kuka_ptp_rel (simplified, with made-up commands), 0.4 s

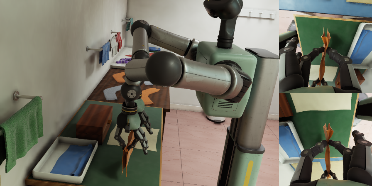R joints 108 7 -108 112 -69 11 19, 410 26 153, 0 1 -100, -100 8 0, 0, tips 0 -3 144, 23 77 145, 0 14 146, -23 86 142. L joints 111 43 -115 126 -73 7 -13, 425 193 152, 0 0 -100, 100 -7 0, 0, tips 0 9 145, 23 -78 145, 0 -9 147, -23 -78 145. Torso joints 740. Base. Camera 403 1212 733, -1 -94 -33, -100 -2 8

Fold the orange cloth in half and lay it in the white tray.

R: PTP_REL {A1 0.82, A2 0.04, A3 -0.52, A4 -3.60, A5 -0.38, A6 0.66, A7 -3.58}
L: PTP_REL {A1 0.36, A2 -1.07, A3 0.47, A4 -4.10, A5 -0.46, A6 0.66, A7 -2.85}
